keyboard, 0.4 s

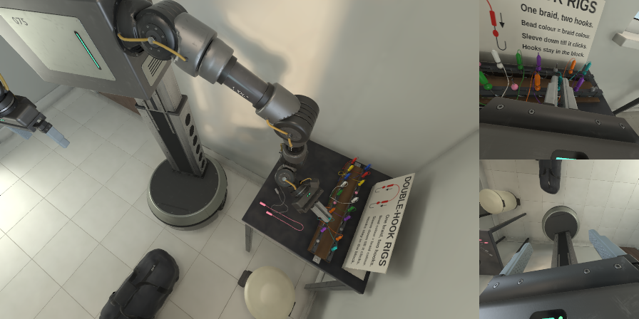R -534 500 356, 0 100 0, -97 0 25, 110. L 291 843 235, 69 32 -65, -69 0 -73, 8. Base. Camera 1689, -2 87 49, 100 3 0

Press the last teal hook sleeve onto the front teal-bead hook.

L> r6 x3
